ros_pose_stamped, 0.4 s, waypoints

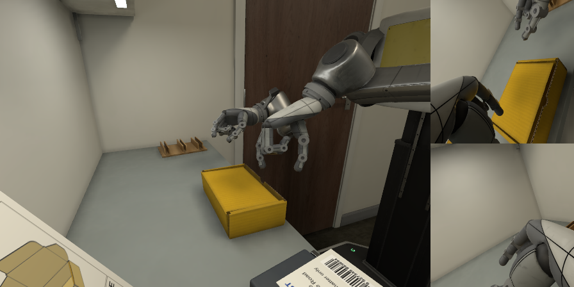R 673 -151 153, 68 54 -50, 68 -71 16, 20, tips 15 26 134, 16 76 135, 6 48 80, -11 43 71. L 617 66 141, 12 19 -97, -85 53 0, 39, tips 12 -13 134, 17 -89 135, 7 -47 80, -11 -44 71. Base. Camera 892 441 343, -30 -90 -32, -95 32 -2
right_pose: {position: {x: 0.6730, y: -0.1511, z: 0.1529}, orientation: {x: -0.787, y: -0.362, z: -0.485, w: 0.119}}
right_gripper: {position: 0.0195}
right_thumb: {thumb_x: 0.0145, thumb_y: 0.0259, thumb_z: 0.1338}
right_index: {index_x: 0.0162, index_y: 0.0756, index_z: 0.1354}
right_middle: {middle_x: 0.0063, middle_y: 0.0476, middle_z: 0.0799}
right_ring: {ring_x: -0.0106, ring_y: 0.0431, ring_z: 0.0709}
left_pose: {position: {x: 0.6169, y: 0.0659, z: 0.1410}, orientation: {x: -0.481, y: 0.869, z: 0.055, w: 0.102}}
left_gripper: {position: 0.0385}
left_thumb: {thumb_x: 0.0125, thumb_y: -0.0131, thumb_z: 0.1338}
left_index: {index_x: 0.0166, index_y: -0.0889, index_z: 0.1352}
left_middle: {middle_x: 0.0070, middle_y: -0.0467, middle_z: 0.0802}
left_ring: {ring_x: -0.0107, ring_y: -0.0436, ring_z: 0.0715}
base: {forward: 0.0000, left: 0.0000, turn_left: 0.000}

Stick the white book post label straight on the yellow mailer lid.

right_pose: {position: {x: 0.7012, y: -0.1291, z: 0.1616}, orientation: {x: -0.770, y: -0.543, z: -0.323, w: 0.088}}
right_gripper: {position: 0.0233}
right_thumb: {thumb_x: 0.0145, thumb_y: 0.0237, thumb_z: 0.1338}
right_index: {index_x: 0.0162, index_y: 0.0773, index_z: 0.1354}
right_middle: {middle_x: 0.0071, middle_y: 0.0477, middle_z: 0.0800}
right_ring: {ring_x: -0.0106, ring_y: 0.0440, ring_z: 0.0704}
left_pose: {position: {x: 0.6075, y: 0.0993, z: 0.1483}, orientation: {x: -0.312, y: 0.910, z: 0.179, w: 0.205}}
left_gripper: {position: 0.0345}
left_thumb: {thumb_x: 0.0125, thumb_y: -0.0164, thumb_z: 0.1338}
left_index: {index_x: 0.0166, index_y: -0.0843, index_z: 0.1353}
left_middle: {middle_x: 0.0070, middle_y: -0.0468, middle_z: 0.0796}
left_ring: {ring_x: -0.0107, ring_y: -0.0436, ring_z: 0.0709}
base: {forward: -0.0001, left: 0.0001, turn_left: 0.001}
